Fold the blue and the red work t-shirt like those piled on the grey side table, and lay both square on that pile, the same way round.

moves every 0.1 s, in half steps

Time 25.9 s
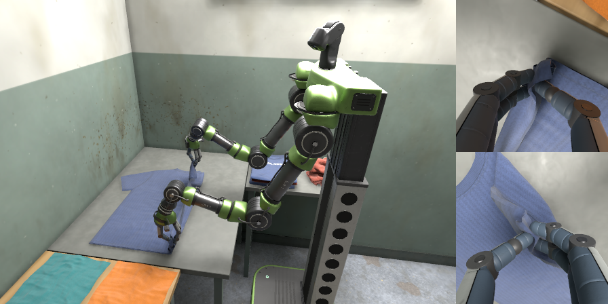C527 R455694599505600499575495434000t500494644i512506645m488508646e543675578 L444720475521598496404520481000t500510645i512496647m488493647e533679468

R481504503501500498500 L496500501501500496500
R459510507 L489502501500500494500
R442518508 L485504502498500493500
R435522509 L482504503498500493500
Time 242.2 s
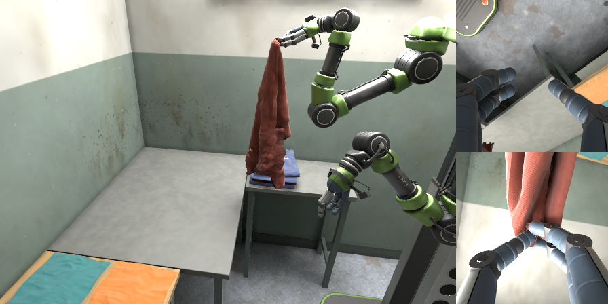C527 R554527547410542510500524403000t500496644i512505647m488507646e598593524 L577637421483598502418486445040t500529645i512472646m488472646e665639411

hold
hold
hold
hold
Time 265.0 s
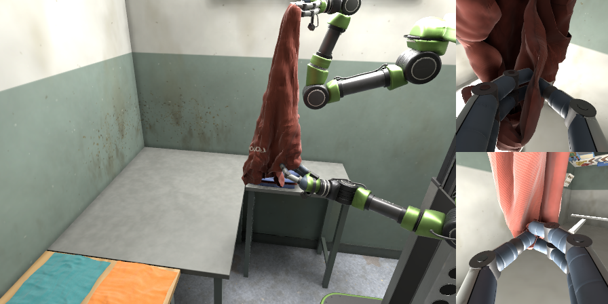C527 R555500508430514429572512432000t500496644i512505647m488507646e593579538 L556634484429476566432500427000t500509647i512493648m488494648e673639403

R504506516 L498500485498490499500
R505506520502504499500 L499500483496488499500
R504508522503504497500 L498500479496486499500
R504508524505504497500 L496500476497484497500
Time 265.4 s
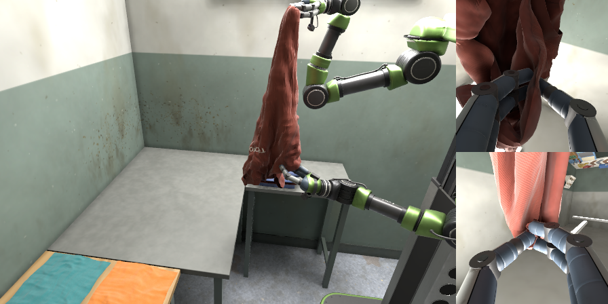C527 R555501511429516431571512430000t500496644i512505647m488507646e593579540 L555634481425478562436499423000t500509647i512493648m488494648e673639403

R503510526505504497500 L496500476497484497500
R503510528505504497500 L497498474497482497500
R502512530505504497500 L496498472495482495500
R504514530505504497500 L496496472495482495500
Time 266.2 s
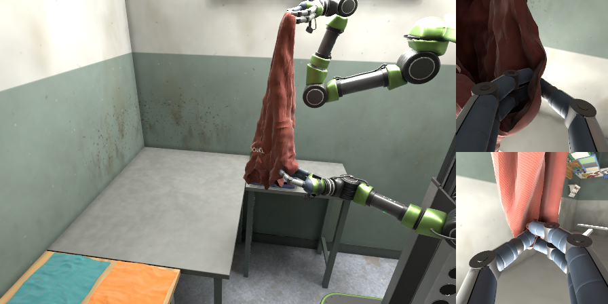C527 R555506521427522435568513428000t500496644i512505647m488507646e596581548 L552634473413485547452499412000t500509647i512493648m488494647e673638403

R504522537507506496500 L491494464495480488500
R504522538507506496500 L492492462495480488500
R503524540508506494500 L492490462494482486500
R503528540508506494500 L492488462494482484500
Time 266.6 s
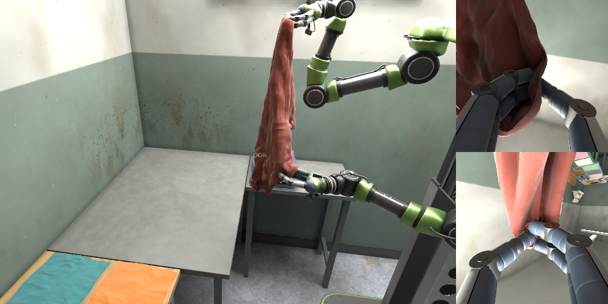C527 R555510527426527438566514426000t500496644i512505647m488507646e598583552 L550633467408492538462498408000t500509647i512493648m488494647e672639403

R503530540508506494500 L490488462495484482500
R503532540508506494500 L491486460495484482500
R503532542508506494500 L489484459495484480500
R501534542508506492500 L489482459495486480500
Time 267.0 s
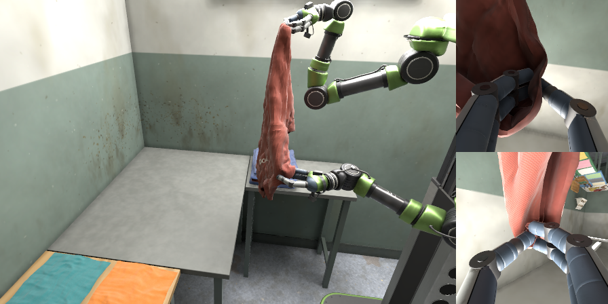C527 R555515534425532442564515425000t500496644i512505647m488507646e601585556 L548631461405503530470499405000t500509647i512493648m488494647e672639404

R501536542508506492500 L489480459496488478500
R501538542508506492500 L489480459494490477500
R503542540508506492500 L489476459494492477500
R503544540508508492500 L489476457494496476500
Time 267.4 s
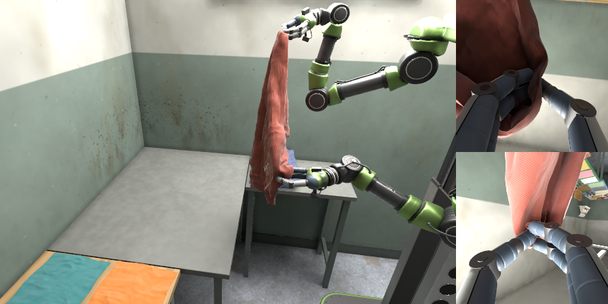C527 R554522541425537446562515423000t500496644i512505646m488507646e605589559 L546629455404515525475499403000t500509647i512493648m488494647e671639406

R503544540510508493500 L489474459494498476500
R501546540510508493500 L489472459494500476500
R501546540510506493500 L488470461494502476500
R500546535508506492500 L490472462494504477500
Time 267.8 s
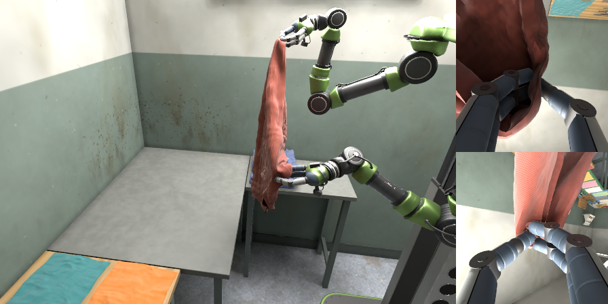C527 R554529547424543451560517422000t500496644i512505646m488507646e608593560 L544625448407528523475499403000t500509647i512493648m488494647e668639408

R501534525506504493500 L493478473494504484500
L497486482496502491500
L500494492
hold
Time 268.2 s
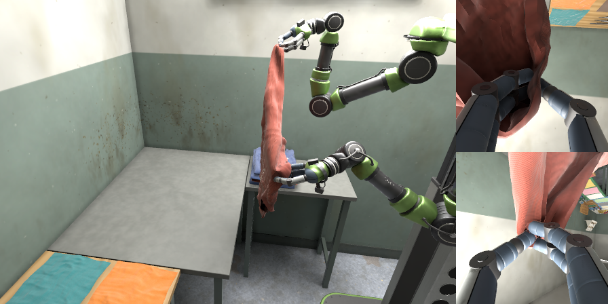C527 R554534551425547453559517421000t500496644i512505646m488507646e611596561 L543623445410536524474499404000t500509647i512493648m488494647e666639410

hold
hold
hold
hold
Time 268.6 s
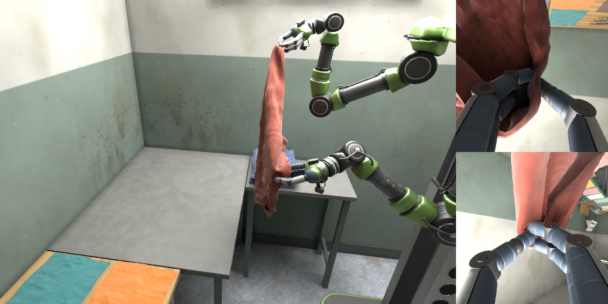C527 R554534551425547454559517421000t500496644i512505646m488507646e611596561 L543623445410536524474499404000t500509647i512493648m488494647e666639410

R503496497 L501498496
hold
hold
hold
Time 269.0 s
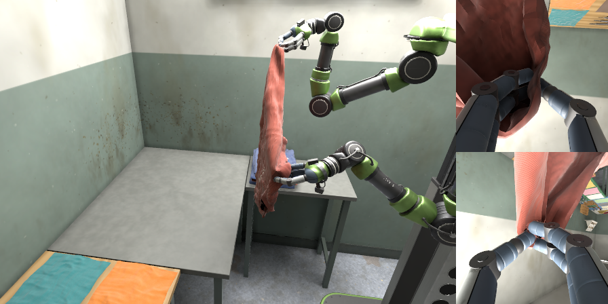C527 R554534551425547454559517421000t500496644i512505646m488507646e610596561 L543623445410536524474499404000t500509647i512493648m488494647e666639410

hold
R504500499 L503498497501500498500
R504514509502502499500 L499490487498504493500
R503532519505504495500 L494480477496506486500
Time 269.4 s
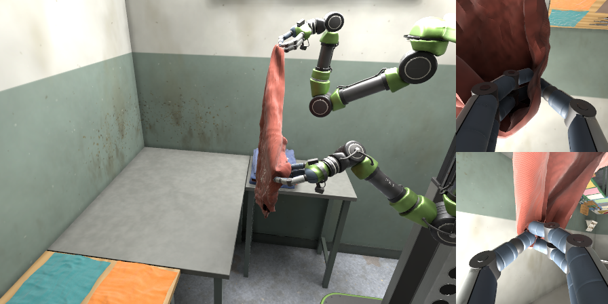C527 R554534551425547454559517421000t500496644i512505646m488507646e611596561 L543623445410537524473499404000t500509647i512493648m488494647e666639410

R501544527508504492500 L490470470495510482500
R500552531508506492500 L488466468493514479500
R500554531509506490500 L488466468491516479500
R500556529509506490500 L488464468491518481500
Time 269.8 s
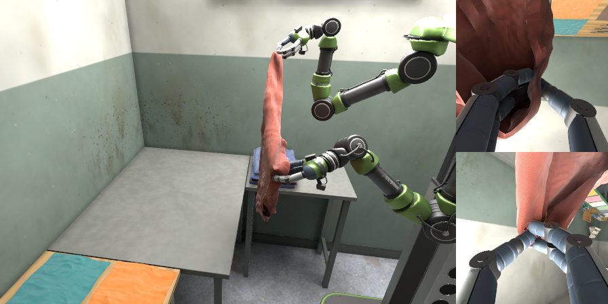C527 R554542556426552458558517420000t500496644i512505646m488507646e614601560 L541618440416547528467499406000t500509647i512493648m488494647e660639413

R501556527509504490500 L488462470490520483500
R501556525508504492500 L490464470490522483500
R501556525508506492500 L489462472488522484500
R500556523509506490500 L489462474487524486500
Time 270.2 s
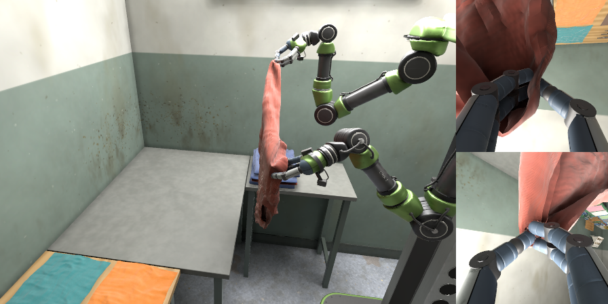C527 R553551560428558462557518420000t500496644i512505646m488507646e618606559 L539613436425556535456497410000t500509647i512493648m488494647e651639415

R500554521509506490500 L488462476487524486500
R499554518509504490500 L489462478487526488500
R500554516508504492500 L491464479486526490500
R500554516507504491500 L491464481486526492500
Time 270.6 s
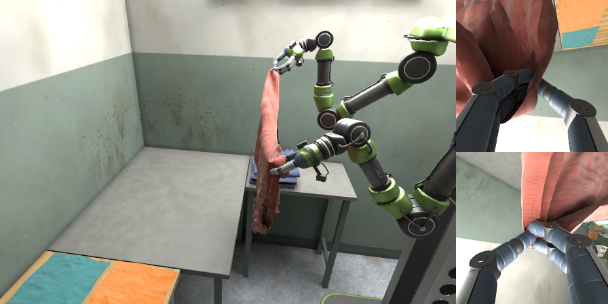C527 R553560564430563467556519419000t500496644i512505646m488507646e622611556 L537608433434564540444494417000t500509647i512493648m488494647e641637416

R500552515507504491500 L492464483485526494500
R500552515507504491500 L492464485485526494500
R499550512507504491500 L491464487485528496500
R499550510507504491500 L491466487485528496500
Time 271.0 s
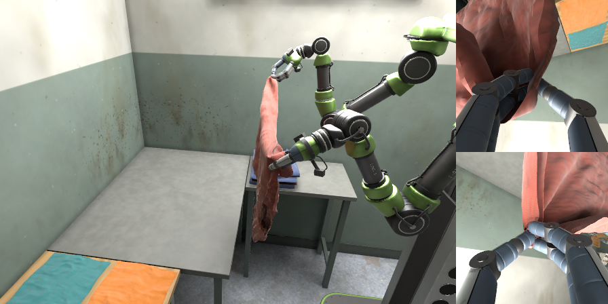C527 R552569567432567470555519419000t500496644i512505646m488507646e625615554 L535603431442569543433490427000t500509647i512493648m488494647e632634415

R500546508507502491500 L493466488484526498500
R500546506507502491500 L494468490484526498500t500467478
R498542506506502493500 L496468493484524500500
R500542506506502493500 L495470495484524500500
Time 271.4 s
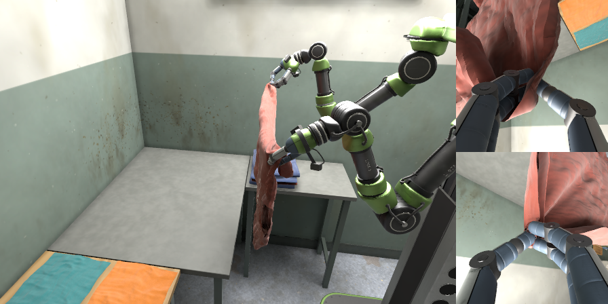C527 R552576568435571473555519418000t500496644i512505646m488507646e628618551 L534598430450574545423485438000t500507646i512494648m488494647e623631414

R499538504506502493500 L495472495483522501500
R501538504506502493500 L495472495485522502500t500468479i500526485
R499536504504502493500 L495474495485522502500
R499534502504502495500 L497476497487520503500
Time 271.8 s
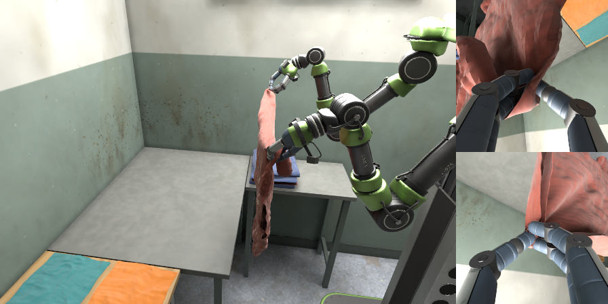C527 R551583569438574476555519418000t500496644i512505646m488507646e631621549 L533594429455578544416480449000t500507646i512494647m488494647e618628413

R499530502504502495500 L497476497487518503500
R501528502504502495500 L499478498487516503500
R502524501 L499480498489516503500
R502522501503502497500 L501482498489514501500
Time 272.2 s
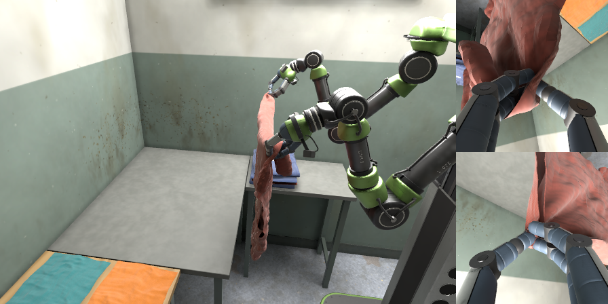C527 R551587569439576478554519418000t500496644i512505646m488507646e632623547 L532591429458580542412475459000t500507645i512494647m488494647e613626412

L501488498493510502500
R502508501
L502496499
R502500499
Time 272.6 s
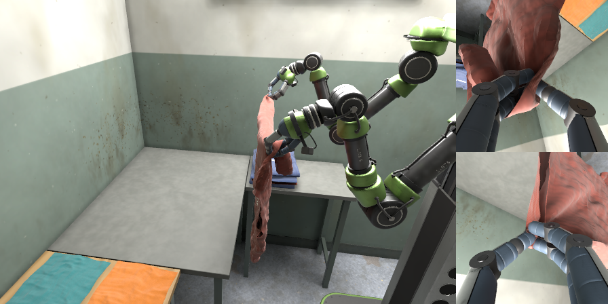C527 R551590570440577479554519418000t500496644i512505646m488507646e633624546 L532590429459581542411474464000t500507645i512494647m488494647e612625412

hold
hold
hold
hold
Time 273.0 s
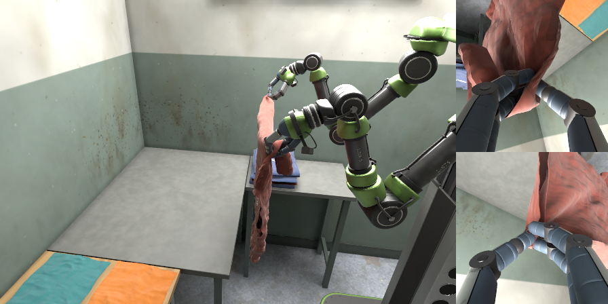C527 R551590570440577479554519418000t500496644i512505646m488507646e633624546 L532590429459581542411473464000t500507645i512494647m488494647e612625412

L504498499
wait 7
R502498501
R501498504 L503498497
R502498509 L502498494
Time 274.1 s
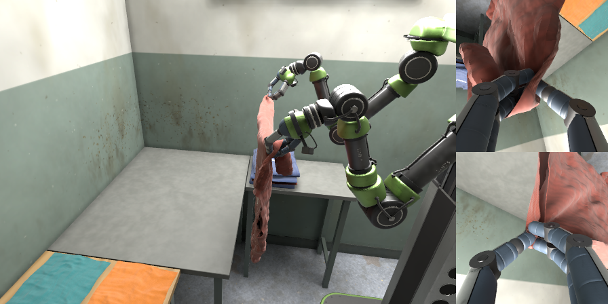C527 R551590570440577479554519418000t500496644i512505646m488507646e633624546 L532590429459581542411474464000t500507645i512494647m488494647e612625412

R501498511 L502498492
R501498511 L503498490
R499498510 L503498490
R499498510 L502498492
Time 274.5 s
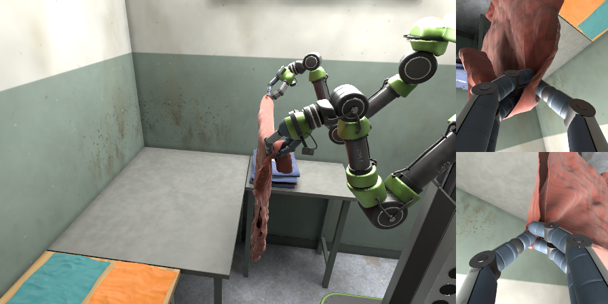C527 R550590571440577479554519418000t500496644i512505646m488507646e633623547 L532590428459581542411474464000t500507645i512494647m488494647e612625411

R500498508 L502498492
R502498507
hold
hold
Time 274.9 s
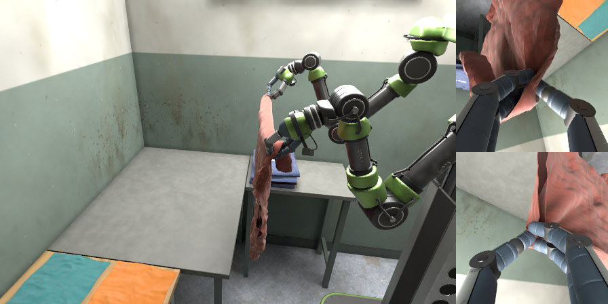C527 R550590573440577479554519418000t500496644i512505646m488507646e633623548 L531590427459581542411474464000t500507645i512494647m488494647e612625411

hold
hold
hold
B503498500
B510491501
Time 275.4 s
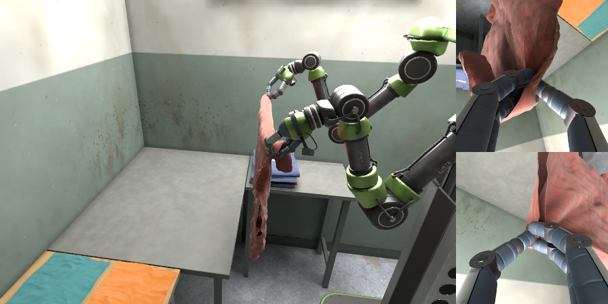C527 R550589573440577479554520418000t500496644i512505646m488507646e633623548 L531589428459581542411473464000t500507645i512494647m488494647e611625411

B521482502
B531473502
B538466502
B544460503
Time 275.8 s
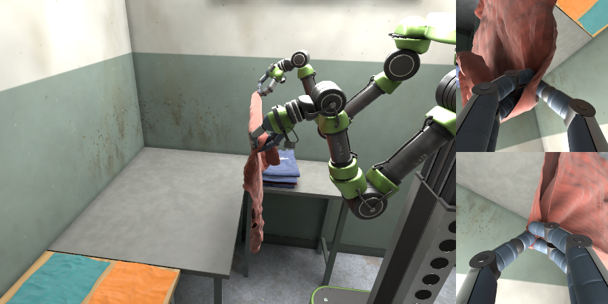C527 R537590586440577479554520418000t500496644i512505646m488507646e622623559 L520590440459581542411473463000t500507645i512494647m488494647e602624423

B547458504
B548458504
L508496494500500500500 B545460503
B541463503
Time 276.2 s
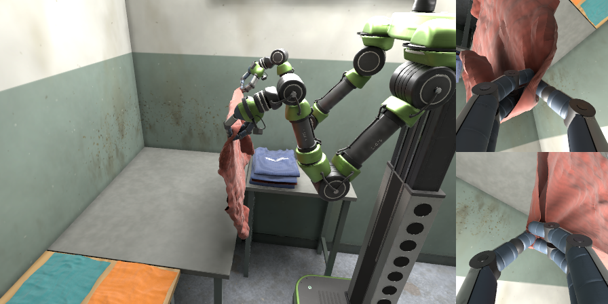C527 R518590606441577477555519419000t500496644i512505646m488507646e604623579 L502590460459581541411474462000t500507645i512494647m488494647e585625442

B534469503
B526477502
B516486501
B507494500
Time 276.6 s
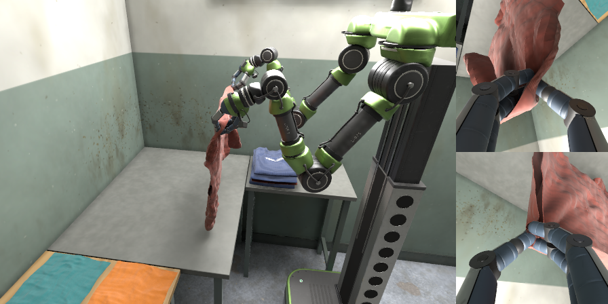C527 R509591616441577477556519419000t500496644i512505646m488507646e594623591 L494590470459582540411474462000t500507645i512494647m488494647e575624454

hold
hold
hold
hold
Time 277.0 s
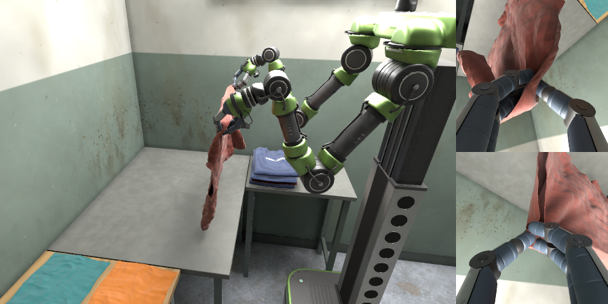C527 R511589613440577478556520419000t500496644i512505646m488507646e594623591 L496589468458581541411474462000t500507645i512494647m488494647e575624454

hold
hold
hold
hold
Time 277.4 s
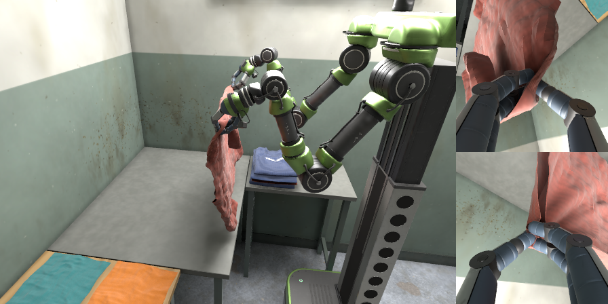C527 R509590615441577477556519419000t500496644i512505646m488507646e593623591 L494590469459581541411474462000t500507645i512494647m488494647e575624454

hold
hold
hold
hold
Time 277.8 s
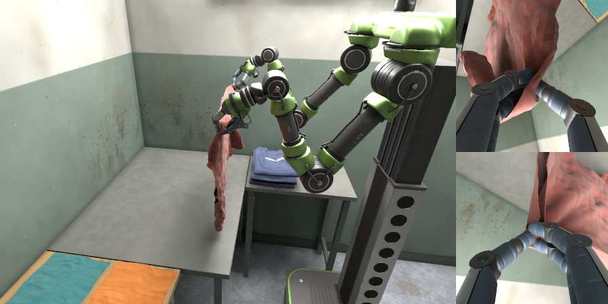C527 R510590614440577477556519419000t500496644i512505646m488507646e593623591 L495590468458581541411474462000t500507645i512494647m488494647e575624454

hold
hold
hold
R500502500 L500504500
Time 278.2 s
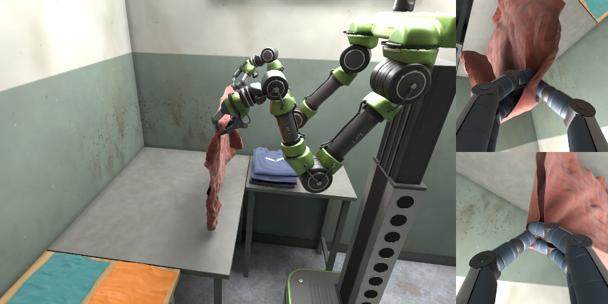C527 R510590614441577477556519419000t500496644i512505646m488507646e593623591 L494590469458581541411474462000t500507645i512494647m488494647e575624454

R494508500 L494510500
R484518504 L485518502
R477524506502500499500 L478524504
R473530507 L471530506
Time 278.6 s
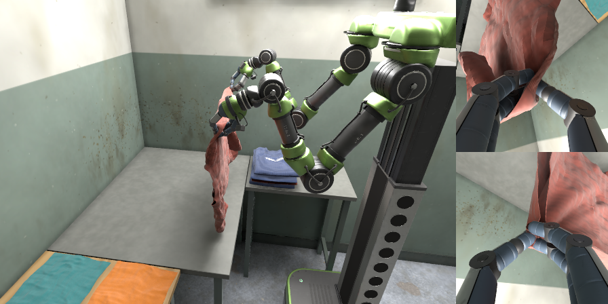C527 R507593615441577478556519419000t500496644i512505646m488507646e594623590 L492593469459581541411474462000t500507645i512494647m488494647e576625455

R469534508 L467534507498500501500
R464538509 L465538507
R460542509502500499500 L460542508
R456546510 L458546509498500501500
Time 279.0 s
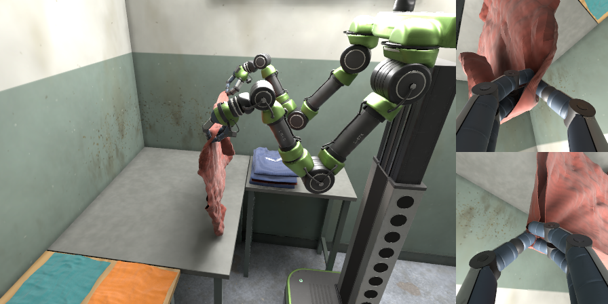C527 R501599617442578478556520420000t500496644i512505646m488507646e594624589 L486599471458582540411473462000t500507645i512494647m488494647e577626456

R454550510 L454550510
R451554513502500499500 L449554511
R449556513504500499500 L447556512498500499500
R446558514 L445558511
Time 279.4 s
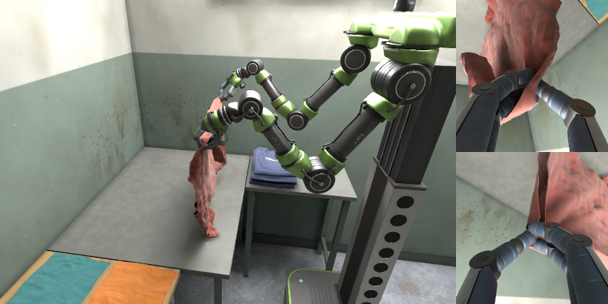C527 R493608619442579479557520420000t500496644i512505646m488507646e594624588 L477608473459582539411473463000t500507645i512494647m488494647e578627457

R444558513504500499500 L445558511498500501500
R444558513 L443560511
R444558513504500499500 L445560511498500501500
R444558513 L445560511498500501500
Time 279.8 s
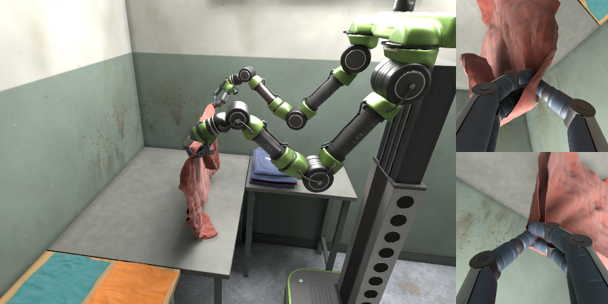C527 R483617621443580480557521421000t500496644i512505646m488507646e592623588 L468617475459583538411473464000t500507645i512494647m488494647e577626458

R444558513502500499500 L445558511
R447556512502500499500 L447556512498498501500
R449554513 L449554511498498501500
R451550511504500499500 L451550511
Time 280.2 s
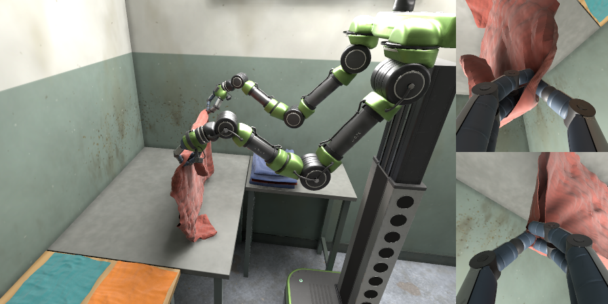C527 R474626623444581481558521421000t500496644i512505646m488507646e589621588 L459626477459583537411472464000t500507645i512494647m488494647e575625459

R456548510 L454548510498500501500
R458544509 L458544509
R462540508502500499500 L462542508
R467536507 L467536505
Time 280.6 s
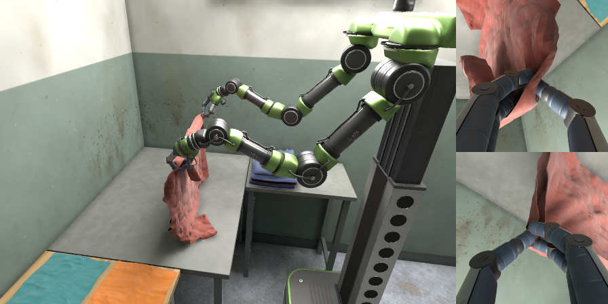C527 R467634625445581482558522421000t500496644i512505646m488507646e586618589 L452634479458583536411471464000t500507645i512494647m488494647e572623460

R471530508 L472532504498500501500
R477524506502500501500 L476526504
R482520505 L481520503
hold
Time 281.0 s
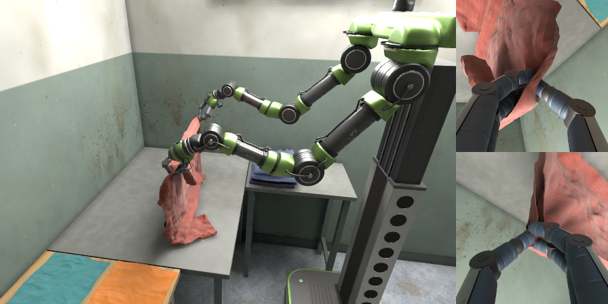C527 R463638626445582482558522422000t500496644i512505646m488507646e583616590 L448638480458584535411471464000t500507645i512494647m488494647e570621460

hold
hold
hold
L502498499
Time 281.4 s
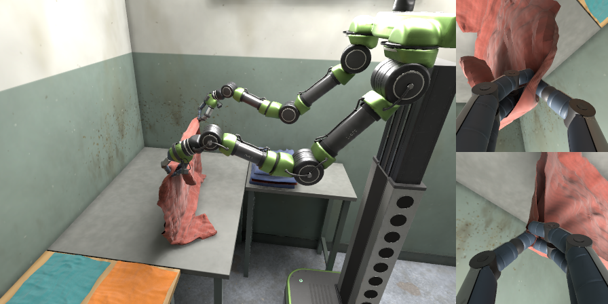C527 R463639626445581482558522422000t500496644i512504646m488507646e582616590 L447639480458584535411471464000t500507645i512494647m488494647e570621460

hold
hold
hold
hold
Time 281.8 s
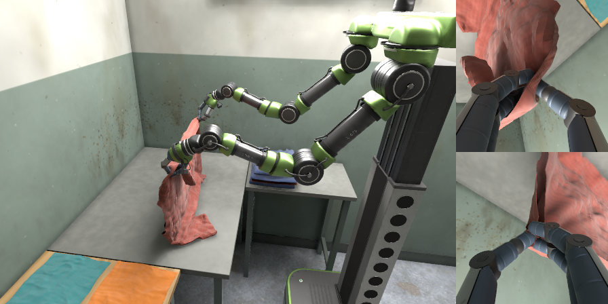C527 R463639626445582482558522422000t500496644i512504646m488507646e582616590 L447639480458584535411471464000t500507645i512494647m488494647e570621460

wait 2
R504498499 L505498497
R506498500 L507498498 B502500500
R511498499 L511498497 B503500500
R513498497 L511498497 B505500500
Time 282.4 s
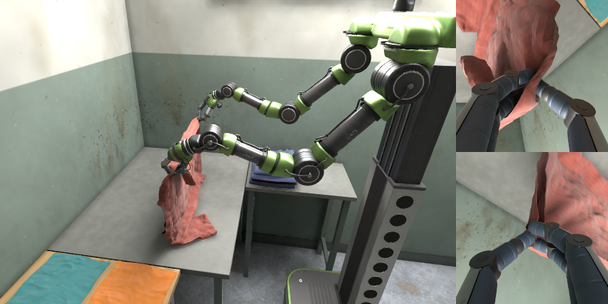C527 R463639626445581482558522422000t500496644i512504646m488507646e582616590 L447638480458584535411471464000t500507645i512494647m488494647e569621460

R515498498 L514500496 B506500500
R518498497 L518498495 B507499500
R519498497 L523498494 B507499500
R524498496 L526496495 B508500500
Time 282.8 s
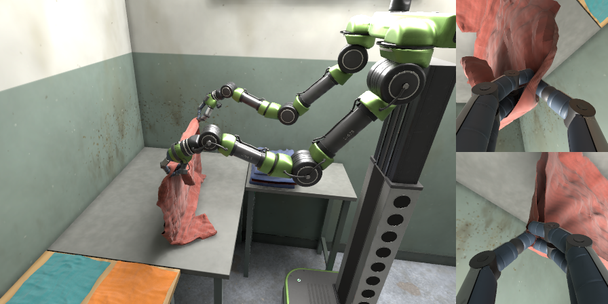C527 R462639626445582482558522422000t500496644i512504646m488507646e581618590 L447639480458584535411471464000t500507645i512494647m488494647e569622461

R530496496 L528496496 B510500500
R531496494 L531498494 B511499500
R531498492 L531498492 B512499500
R533500495 L533500493 B512500500
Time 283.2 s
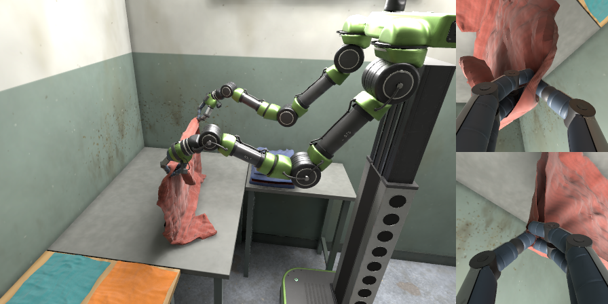C527 R462639626445581482558523422000t500496644i512504646m488507646e580620590 L447639480458584535411471464000t500507645i512494647m488494647e568625461

R537498494 L535498493 B513500500
R540496492 L538498492 B514499500
R542496491 L542498491 B515499500
R541498493 L544498492 B515499500
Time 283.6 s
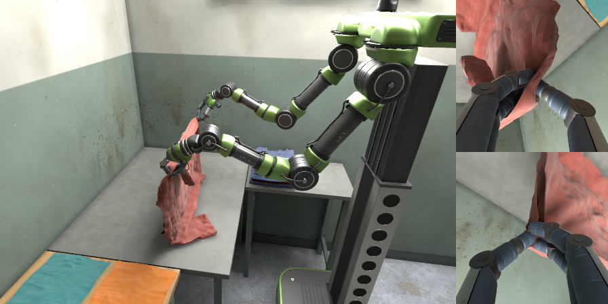C527 R462638626445581483558523422000t500496644i512504646m488507646e579623589 L446639480458584535411470464000t500507645i512494647m488494647e566627462

R543500494 L544498492 B516499500
R546498492 L546498490 B516499500
R546498492 L546498490 B517499500
R548498491 L548498491 B517499500
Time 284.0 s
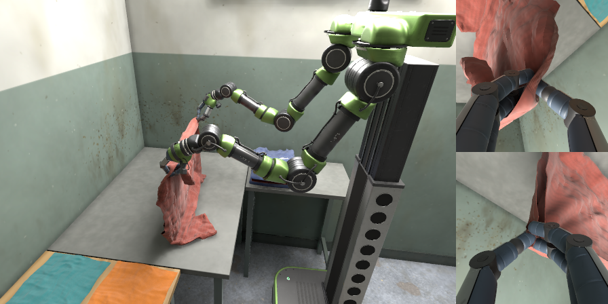C527 R461639626445581482558523422000t500496644i512504646m488507646e577627589 L446639480458584535411471464000t500507645i512494647m488494647e565630462

R548498491 L548498491 B517499500
R548498491 L548498491 B517500500
R550496491 L551498489 B518500500
R550498491 L549498489 B518499500
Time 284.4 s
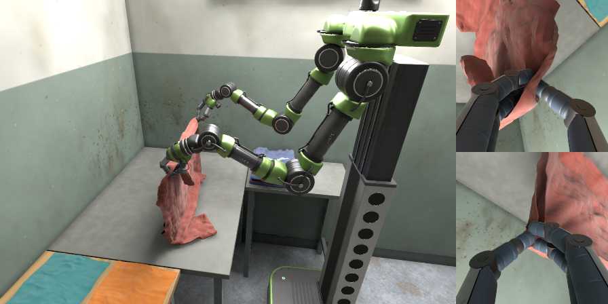C527 R461639626445581483558523422000t500496644i512504646m488507646e575630588 L446638480458584535411470464000t500507645i512494647m488494647e564633463

R548498491 L549500489 B517499500
R548500493 L548498491 B517499500
R550498491 L550498491 B517499500
R548498491 L548498491 B517499500
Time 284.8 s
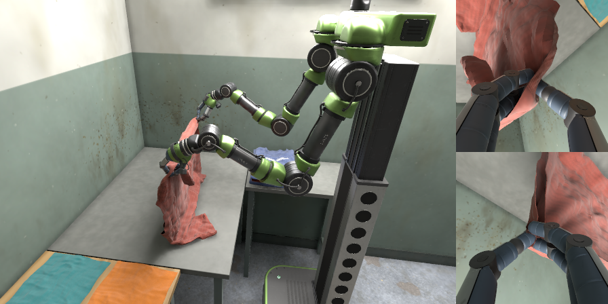C527 R461639626445581482558523422000t500496644i512504646m488507646e574633588 L446639480458584535411471464000t500507645i512494647m488494647e563635464

R546498492 L546498492 B516499500
R546498492 L546498490 B516499500
R544498492 L544498492 B516499500
R544498492 L544498492 B515499500
